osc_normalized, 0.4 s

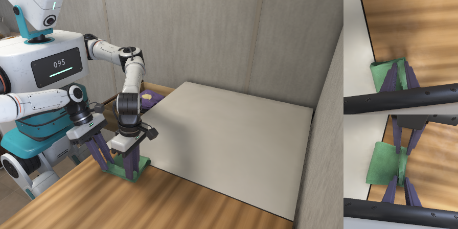R 410 -96 826, 41 2 -91, 6 -100 0, 22. L 509 -85 825, -5 -1 -100, 5 -100 0, 22. Base. Camera 935 -566 1417, -43 75 -51, 87 49 -1

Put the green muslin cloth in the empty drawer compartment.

[0.001, -0.045, 0.011, -0.017, -0.012, -0.007, 0.66, 0.002, -0.046, 0.011, -0.014, -0.027, 0.000, 0.65, 0.000, 0.000, 0.000]
